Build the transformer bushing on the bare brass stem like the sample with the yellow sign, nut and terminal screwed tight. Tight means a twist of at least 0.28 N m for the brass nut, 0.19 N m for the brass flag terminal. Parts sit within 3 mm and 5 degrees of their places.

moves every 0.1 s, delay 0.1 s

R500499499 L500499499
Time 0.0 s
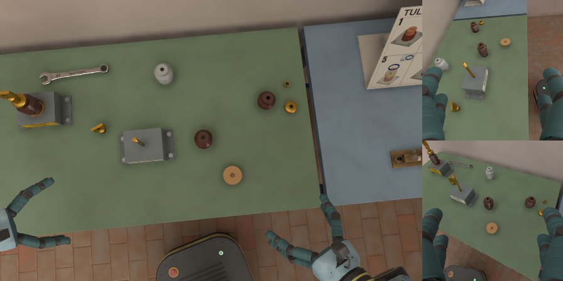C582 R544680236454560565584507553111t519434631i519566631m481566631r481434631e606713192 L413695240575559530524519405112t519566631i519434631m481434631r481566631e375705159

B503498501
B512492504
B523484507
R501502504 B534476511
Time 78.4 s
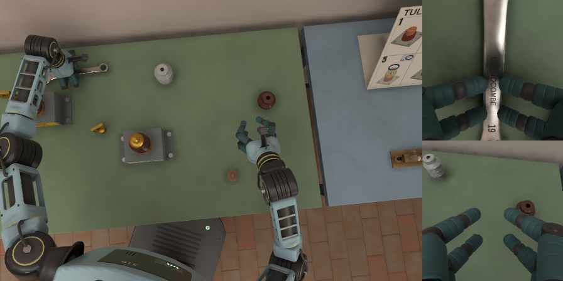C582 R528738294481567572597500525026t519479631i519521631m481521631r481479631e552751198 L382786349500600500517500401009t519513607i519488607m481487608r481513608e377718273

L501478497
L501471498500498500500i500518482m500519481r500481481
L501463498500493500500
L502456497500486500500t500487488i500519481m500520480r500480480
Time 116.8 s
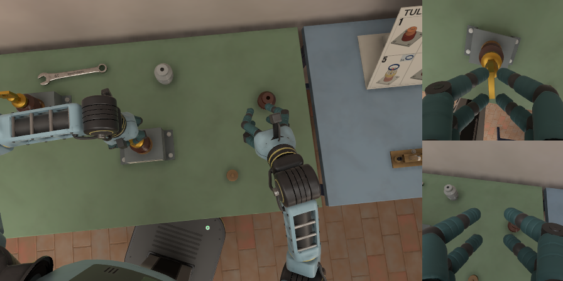C582 R528699293481567572597500525026t519479631i519521631m481521631r481479631e552712198 L446723286501600498596499527009t518512631i519487631m481488631r481512631e372678270

L501502499501572500500i500502500
L501501499501577500500
L500500499500578500500r500499500
L500500499500579500500i500503499
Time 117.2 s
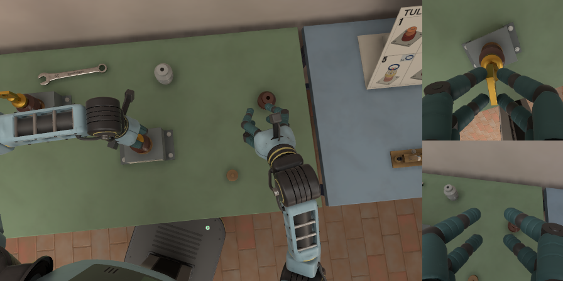C582 R528699294481567572597500525026t519479631i519521631m481521631r481479631e552712198 L447725286499600498587500450010t518512631i519486632m481488631r481513631e372676271

L500500499500579500500i500504499r500498499
L500500499500578500500
L499500499500578500500r500497499
L499500499500578500500
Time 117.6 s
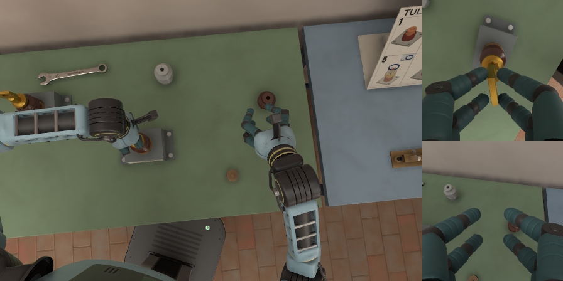C582 R528699293481567572597500525026t519479631i519521631m481521631r481479631e552712198 L447725286498600499515500401008t518512631i519488631m481488631r481514632e373674272

L499500499500579500500r500496499
L499500499500579500500
L499500499500578500500r500495499
L500493499500565500500i500501500
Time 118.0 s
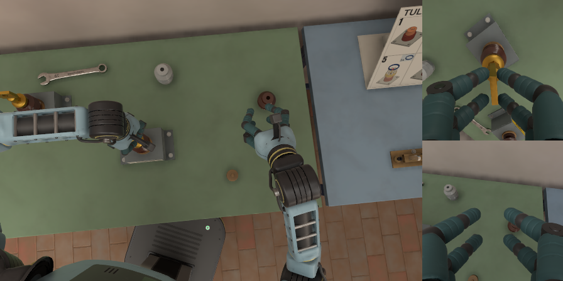C582 R528699293481567572597500525026t519479631i519521631m481521631r481479631e552712198 L447725286498600501440500420007t518512631i519489631m481488631r481514631e372673272

L500483499500541500500
L500479499500506500500r500495498
L500484500500469500500
L500492499500442500500i500499500r500499499e502498502
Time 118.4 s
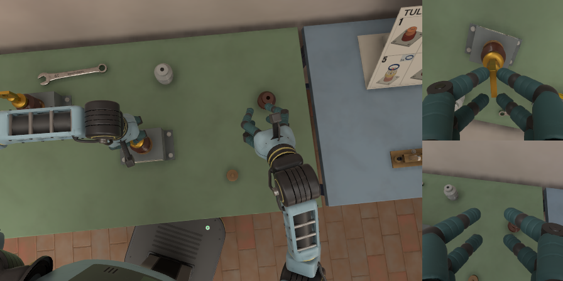C582 R528699294481567572597500525026t519479631i519521631m481521631r481479631e552712198 L446720286499600502409500459007t518512631i519489631m481488631r481510631e372670273

L500497499500428500500r500502500
L500499499500423500500r500503501
L500499499500422500500
L500500499500422500500
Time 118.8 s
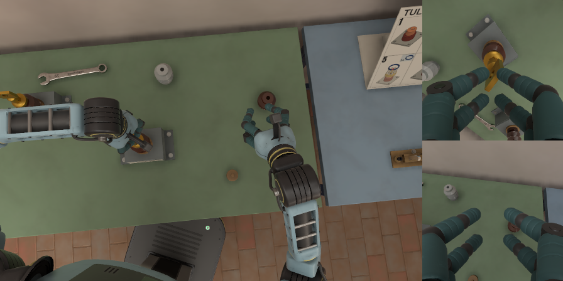C582 R528699293481567572597500525026t519479631i519521631m481521631r481479631e552712198 L447719286498600500466500406008t518512631i519488631m481488631r481511631e373670273

L500500499500422500500
L499500499500422500500
L499499499500422500500
L499499499500421500500
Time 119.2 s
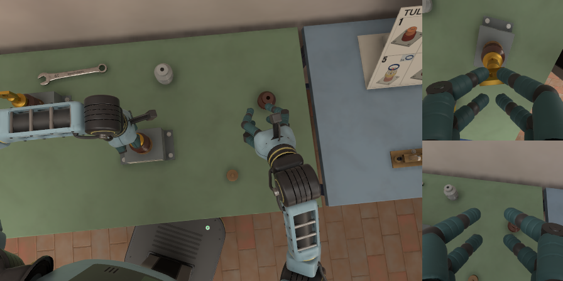C582 R528699293481567572597500525026t519479631i519521631m481521631r481479631e552712198 L447719286499600498552499414008t518512631i519488631m481488631r481512631e373672273

L500499499500421500500
L500500499500422500500
L500500498500422500500
L499506499500435501500
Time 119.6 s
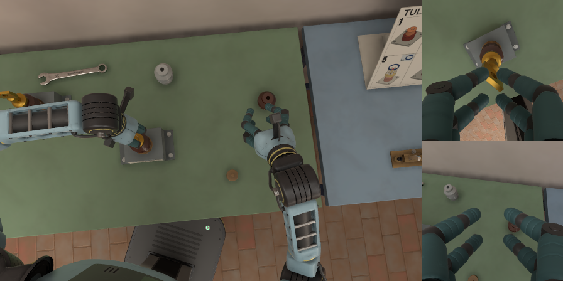C582 R528699293481567572597500525026t519479631i519521631m481521631r481479631e552712198 L447719286500600498599499487008t518512631i519488631m481488631r481512631e372674272

L499516499500459501500
L500520499500494500500
L500515498500531500500
L501508499500558500500
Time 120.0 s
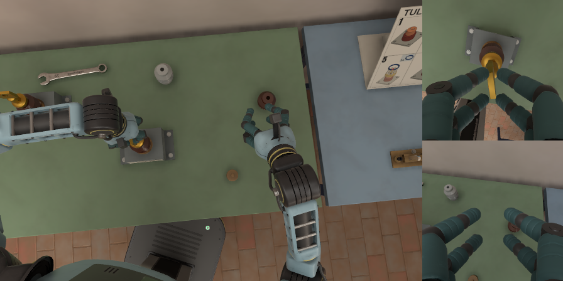C582 R528699293481567572597500525026t519479631i519521631m481521631r481479631e552712198 L446724286501600498596500527009t518512631i519487631m481488631r481512631e372677271

L501502499501572500500
L501501499501577500500
L500500499500578499500i500503499
L500500499500579500500
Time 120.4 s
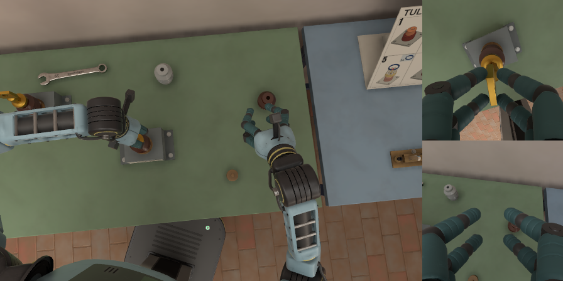C582 R528699294481567572597500525026t519479631i519521631m481521631r481479631e552712198 L447725286499600498592500460010t518512631i519486632m481488631r481513631e372675272

L499500499500579500500
L499500499500579500500i500503499r500498499e501490503
L499499499500578500500i500503499r500497499
L499500499500578500500
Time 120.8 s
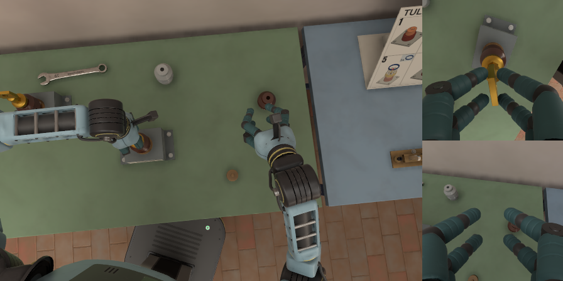C582 R528699293481567572597500525026t519479631i519521631m481521631r481479631e552712198 L447725286498600500515500401008t518512631i519488631m481488631r481514632e372672273

L499500499500578500500r500496499
L499499499500579500500
L499499499500579500500r500495499
L500494499500565500500i500501500
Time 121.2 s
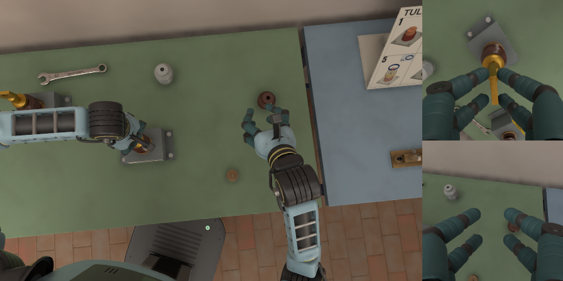C582 R528699293481567572597500525026t519479631i519521631m481521631r481479631e552712198 L446725286498600501432500427007t518512631i519489631m481488631r481514631e372670273

L500483499500541500500
L500479500500505500500
L500484499500469500500r500495498
L500492499500442500500i500499500r500499499
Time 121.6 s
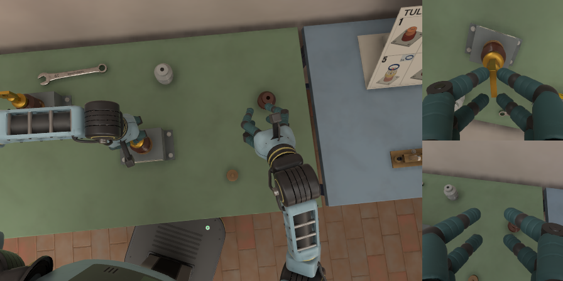C582 R528699294481567572597500525026t519479631i519521631m481521631r481479631e552712198 L446721286499600502407500462007t518512631i519489631m481488631r481511631e371668273

L500497499500428500500r500502500
L500499499500423500500
L500500499500422500500
L500500499500422500500
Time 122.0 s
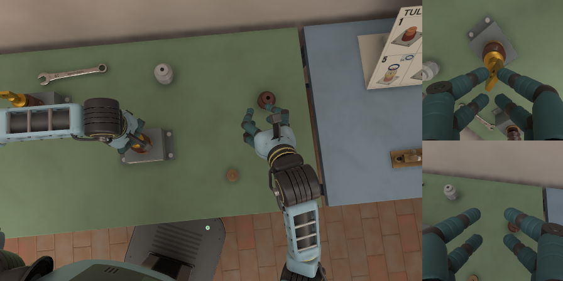C582 R528699293481567572597500525026t519479631i519521631m481521631r481479631e552712198 L446719286498600501466500406008t518512631i519488631m481488631r481511631e372670273

L500499499500422500500e501502500
L500500499500422500500
L499500499500422500500
L499500499500422500500
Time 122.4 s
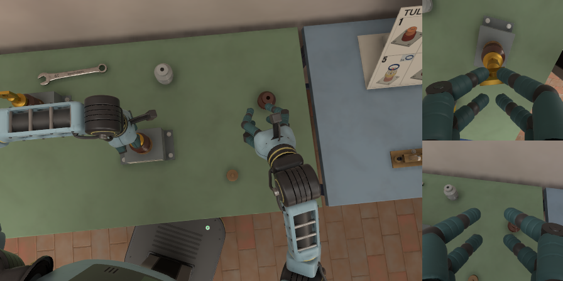C582 R528699293481567572597500525026t519479631i519521631m481521631r481479631e552712198 L447719286498600499542500409008t518512631i519488631m481488631r481512631e373670273

L499499499500422500500
L500499498500421500500
L500500498500421500500
L500500499500435500500
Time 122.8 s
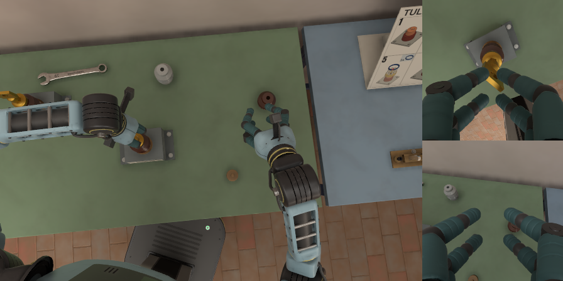C582 R528699293481567572597500525026t519479631i519521631m481521631r481479631e552712198 L447719286500600498599500488008t518512631i519488631m481488631r481512631e372673272

L500500499500459500500
hold
hold
hold
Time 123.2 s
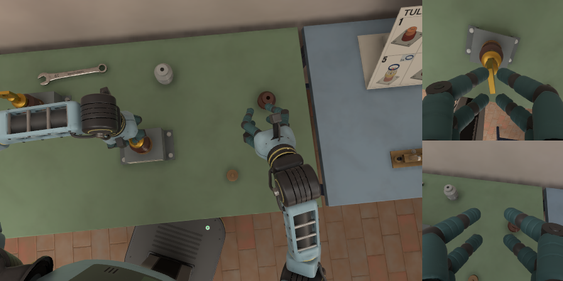C582 R528699293481567572597500525026t519479631i519521631m481521631r481479631e552712198 L447719286501600498594500534008t518512631i519488631m481488631r481512631e372673272

hold
L499510499
L499520499500504500500
L499520499500525500500
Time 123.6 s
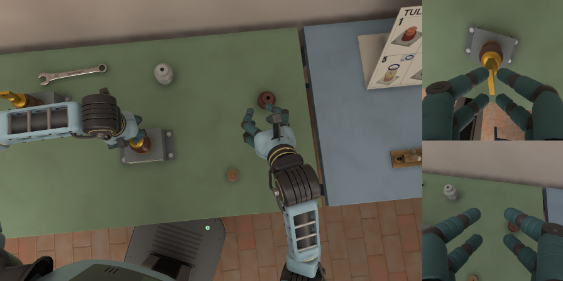C582 R528699293481567572597500525026t519479631i519521631m481521631r481479631e552712198 L446722286501600498594500533008t518512631i519488631m481488631r481512631e371674271

L500512499500549500500
L501504499501567500500
L501500499501575500500
L500500498500578500500r500499500
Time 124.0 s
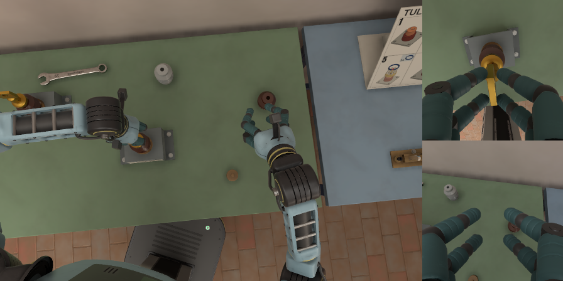C582 R528699294481567572597500525026t519479631i519521631m481521631r481479631e552712198 L447725286500600498596500470010t518512631i519486631m481488631r481513631e372674272

L500500498500578500500i500503499
L500500499500578500500
L500500499500578500500r500498500e500491503
L499500499500579500500i500503499
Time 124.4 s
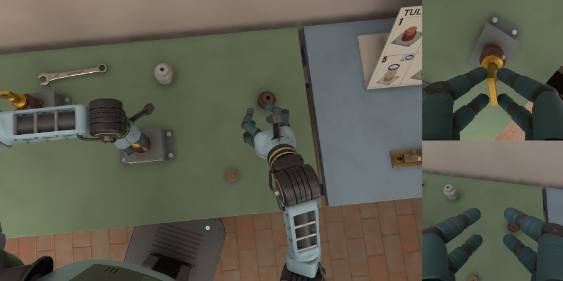C582 R528699293481567572597500525026t519479631i519521631m481521631r481479631e552712198 L447725286498600499547500412009t518512631i519487631m481488631r481513631e372673272

L499500499500579500500
L499500499500578500500r500497499
L499500499500578500500i500503500r500496499
L499499499500578500500
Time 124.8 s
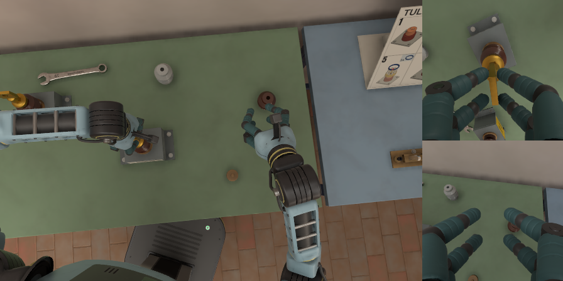C582 R528699293481567572597500525026t519479631i519521631m481521631r481479631e552712198 L447725286498600501450500413007t518512631i519488631m481488631r481514632e372670273

L499498500500574500500i500502500r500495499
L500488500500554500500
L500480500500526500500r500496498
L500480499500486500500i500501499r500496498
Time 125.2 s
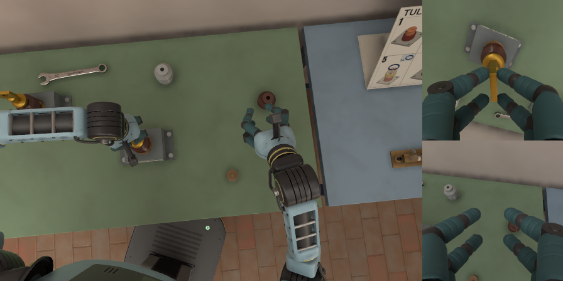C582 R528699294481567572597500525026t519479631i519521631m481521631r481479631e552712198 L446722286499600502407500463007t518512631i519489631m481488631r481513632e371668273

L500488498500454500500i500500499r500496498
L500495498500433500500i500498500r500501500
L500498499500425500500
L500499499500423500500
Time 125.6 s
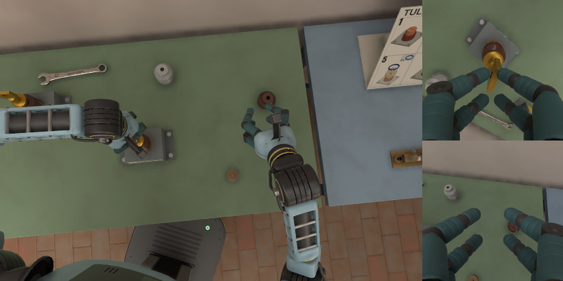C582 R528699293481567572597500525026t519479631i519521631m481521631r481479631e552712198 L447719286498600501437500422007t518512631i519489631m481488631r481510630e372667273

L500500499500422500500e502502501
L500500499500422500500
L500500499500422500500
L500499499500422500500
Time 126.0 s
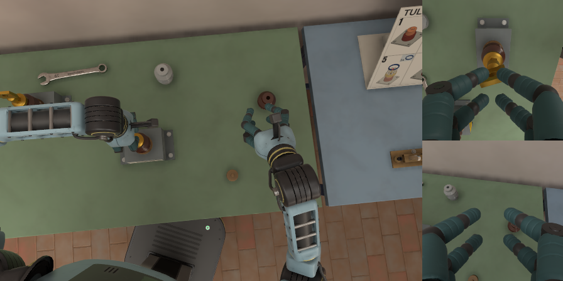C582 R528699294481567572597500525026t519479631i519521631m481521631r481479631e552712198 L447720286498600499521500402008t518512631i519488631m481488631r481511631e372669273

L499499499500422500500
L499500499500421500500
L499500499500421500500
L500500499500422500500
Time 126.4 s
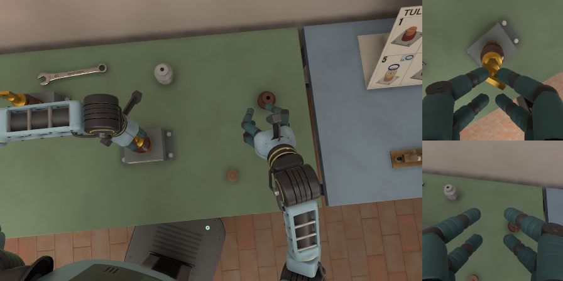C582 R528699293481567572597500525026t519479631i519521631m481521631r481479631e552712198 L446719286500600498594500466008t518512631i519488631m481488631r481511631e372671273

L500501499500426500500
L500510499500447500500
L500520498500474500500
L500519499501511500500
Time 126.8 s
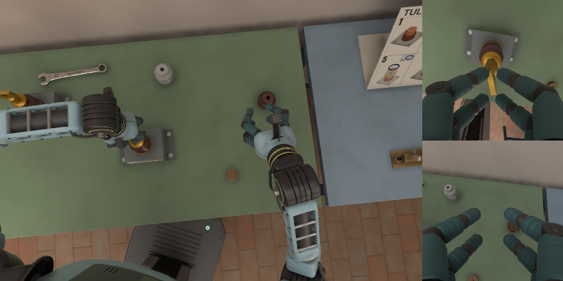C582 R528699293481567572597500525026t519479631i519521631m481521631r481479631e552712198 L447722286501600498595500531008t518512631i519488631m481488631r481511631e371673272

L500512499501541500500e501498501
L500507499500560500500
L500505499500568500500
L500505499500570500500
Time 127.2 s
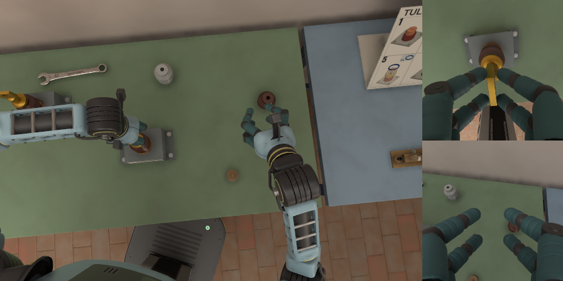C582 R528699294481567572597500525026t519479631i519521631m481521631r481479631e552712198 L446726286500600498599500487010t518512631i519486631m481488631r481513631e372673272

L500505498500567500500i500503499r500499500
L500503499500548500500
hold
Li500503500
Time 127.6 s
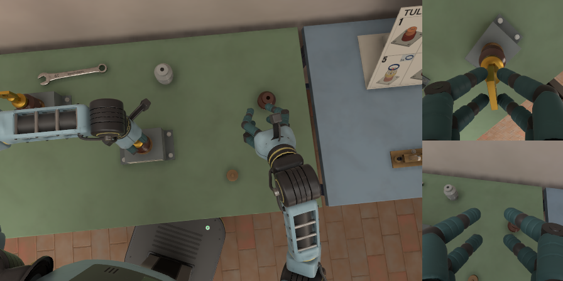C582 R528699293481567572597500525026t519479631i519521631m481521631r481479631e552712198 L447727286498600498569500427009t518512631i519487631m481488631r481513631e372672273

Li500503500r500498500
Lr500497500
hold
Lr500497499
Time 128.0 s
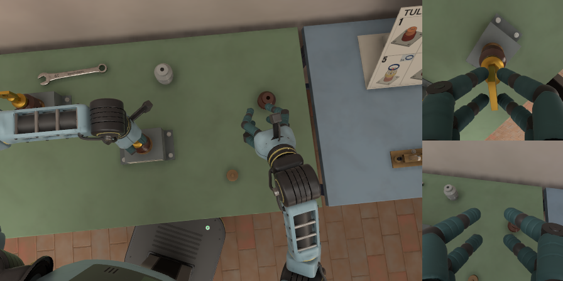C582 R528699293481567572597500525026t519479631i519521631m481521631r481479631e552712198 L447727286498600498566500424008t518512631i519488631m481488631r481513632e372672273

hold
Lt500496500m500504500r500497499
L500501498500496500500r500498499
L500501498500494500500t500496500i500501499m500504500
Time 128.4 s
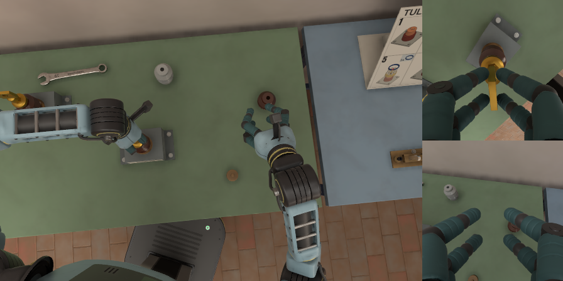C582 R528699293481567572597500525026t519479631i519521631m481521631r481479631e552712198 L447727286498600498566500425006t518510631i519488631m481490631r481513632e372672273

Lt501499500i500503499m500501500r500496499
L499500499500500500500t501486493i500523488m500521489r500477489
L499500499500513500500t500475484i500538473m500537473r500463474
L500499499501526500500t500469478i500544462m500543461r500457463
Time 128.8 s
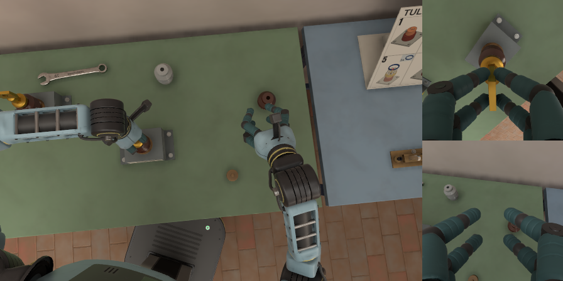C582 R528699294481567572597500525026t519479631i519521631m481521631r481479631e552712198 L447727286498600498567500425001t519508630i519490631m481492630r481510631e372672273

L500499499501535500500m500542462
L499499499500537499500t500471480
L499499499500533499500t499472480m500541463r500457463
L499499499500529500500r500457462
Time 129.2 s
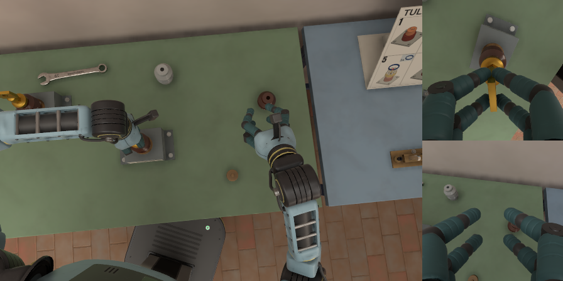C582 R528699293481567572597500525026t519479631i519521631m481521631r481479631e552712198 L447728286498600499533500406000t519507629i519490630m481493630r481510631e372671273

L499499499500525500500
L499498499500523500500
L498498499500520499500
L498498499500517499500
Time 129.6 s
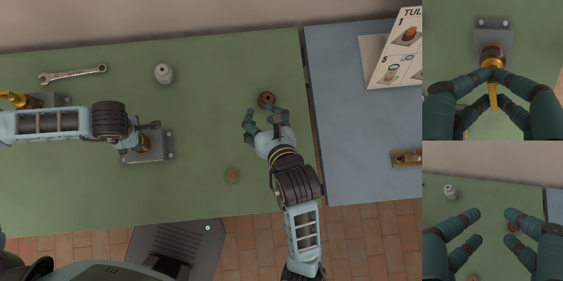C582 R528699293481567572597500525026t519479631i519521631m481521631r481479631e552712198 L447728286498600499510500400000t518506629i519490631m481494630r481511631e373671273

hold
Lt500474481m500538464
hold
Lt500477484i500541464m500539464r500455461
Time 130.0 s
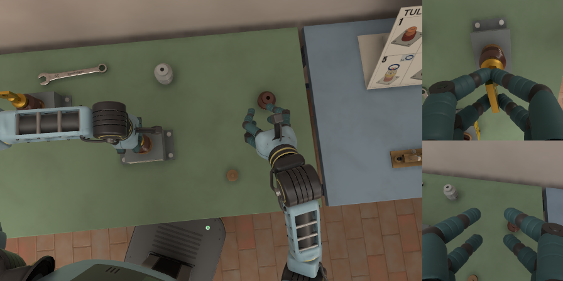C582 R528699293481567572597500525026t519479631i519521631m481521631r481479631e552712198 L447728286498600500498500400000t519503628i519492630m481494630r481512631e373671273

hold
Lt499479486i500538468m500537468r500458466
L497499500500496499500t499490495i500520489m500519489r500478489
L496499499501490498500t500501500i500499500m500499500r500501500
L496499499501485497500t500502500i500497500m500498500r500503500
L496499499501483497500t500504500i500495500m500496500r500505500
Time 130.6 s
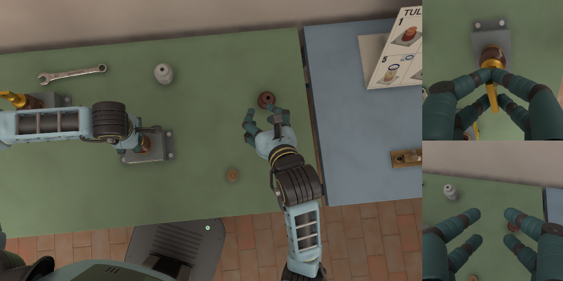C582 R528699293481567572597500525026t519479631i519521631m481521631r481479631e552712198 L448727286499600500501500400000t519505628i519492630m481493630r481512631e372671273

L495499499501486493500t500507501i500493500m500493500r500506500
L495500499501490489500t500509501i500494500m500492500r500503500
L496501499502494483500t499509502
L497501498503497479500t499505502m500497501
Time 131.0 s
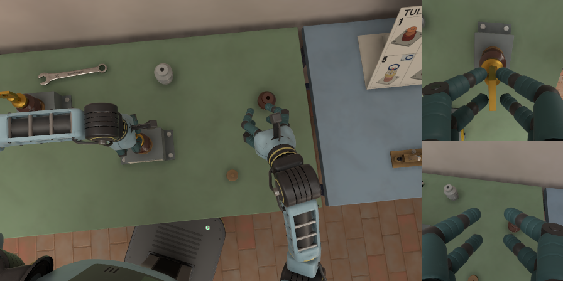C582 R528699293481567572597500526026t519479631i519521631m481521631r481479631e552712198 L446727286508600502518500402014t519514630i519484630m481485631r481518631e366671269

L497501498504499477500t500501501
L497501498505500477500i500500501
L497501499505500478500
L497500499504500481500
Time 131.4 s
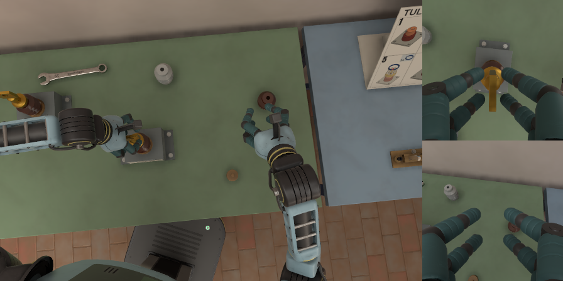C582 R528699293481567572597500526026t519479631i519521631m481521631r481479631e552712198 L446728286529595506519500402018t519517631i519483631m481483631r481518631e357670261

L498500499503500487500
hold
L500500499501500497500
L500499499500500499500
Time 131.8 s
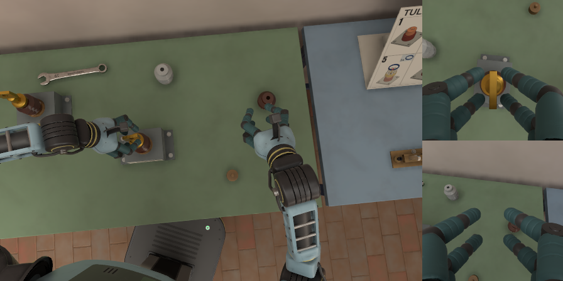C582 R528699293481567572597500526026t519479631i519521631m481521631r481479631e552712198 L446728286546589509519500402018t519517631i519483631m481483631r481518631e350667254

hold
hold
L500500498t500495500i500506500m500506500r500495500
L500501498
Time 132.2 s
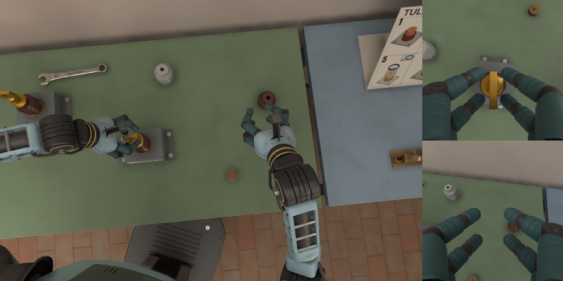C582 R528699294481567572597500525026t519479631i519521631m481521631r481479631e552712198 L446728286546588509519500402017t519517631i519483631m481483631r481517631e350667254

Lt500495500i500506500m500506500r500495500
L500499499t500495500i500506500m500506500r500495500
Lt500495500i500506500m500506500r500495500
L500499499500501500500t499500500i500501500m500501500r500495500
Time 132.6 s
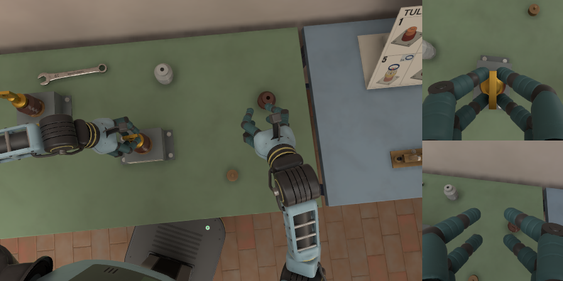C582 R528699294481567572597500525026t519479631i519521631m481521631r481479631e552712198 L446728286546588509519500402005t519511631i519489632m481489632r481512631e350667254

L500499499500505500500t500493497i500511495m500511495r500490496
L500500499500510500500t500480489i500530481m500530481r500472483
L500499500500514500500t500470480i500543464m500542465r500459466
L500499500500516500500t500469478i500545458m500544460r500456460
